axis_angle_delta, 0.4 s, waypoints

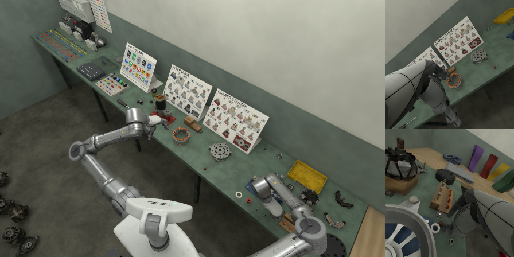R 615 -264 44, 15 -10 -98, -16 -98 7, 10, tips 16 32 134, 17 69 135, 7 47 80, -11 43 72. L 431 457 305, 0 0 -100, -100 0 0, 104, tips 9 10 133, 25 -112 135, 6 -113 135, -11 -113 131. Base. Camera -22 -208 1254, 49 44 -76, 68 -73 2

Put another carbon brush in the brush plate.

right position: 0.7 0.0 -2.1; rotation: 0.09 -0.10 -0.99 3.0; gripper: 1.0; thumb: 0.0 0.0 0.0; index: 0.0 -0.1 -0.1; middle: 0.0 0.0 -0.1; ring: 0.0 0.0 -0.1
left position: 0.1 0.0 0.0
base: 0.0 0.0 0.0
